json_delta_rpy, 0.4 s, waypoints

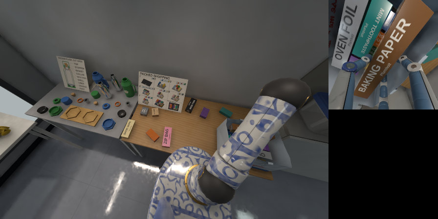R 449 -318 173, -1 -2 -100, 100 0 -1, 59, tips 0 -38 152, 32 20 153, -32 20 153. Base. Camera 9 169 848, 55 14 -83, 26 -97 0

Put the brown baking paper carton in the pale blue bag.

{"arm": {"position": {"x": -0.1, "y": 0.0, "z": -5.0}, "rotation": {"roll": -0.1, "pitch": -0.1, "yaw": -0.1}, "grip": 0.31, "thumb": {"thumb_x": 0.0, "thumb_y": 9.3, "thumb_z": -1.8}, "index": {"index_x": -2.7, "index_y": -6.5, "index_z": -0.7}, "middle": {"middle_x": 3.2, "middle_y": -6.5, "middle_z": -0.7}}, "base": {"forward": -0.1, "left": -0.1, "turn_left": 0.0}}
